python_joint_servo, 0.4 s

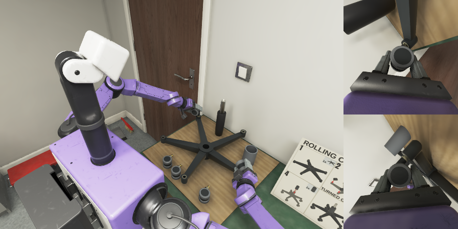R joints 99 76 45 121 131 -27 87, 542 -232 134, 83 48 -28, -48 38 -79, 53. L joints 103 30 47 72 78 15 -96, 748 183 133, 71 -28 -64, -21 78 -58, 52. Torso joints 746. Base. Camera -94 -414 904, 57 55 -62, 68 -74 -3
right.servo_j([1.735, 1.333, 0.787, 2.104, 2.279, -0.463, 1.516])
right.gripper.move(0.053)
left.servo_j([1.793, 0.522, 0.826, 1.249, 1.354, 0.259, -1.671])
left.gripper.move(0.052)
torso.move(0.746)
base.move(0.000, 0.000, 0.000)

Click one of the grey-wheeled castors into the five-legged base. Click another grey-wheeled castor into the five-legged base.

right.servo_j([1.666, 1.283, 0.796, 2.049, 2.210, -0.514, 1.613])
right.gripper.move(0.043)
left.servo_j([1.739, 0.498, 0.824, 1.201, 1.334, 0.224, -1.639])
left.gripper.move(0.042)
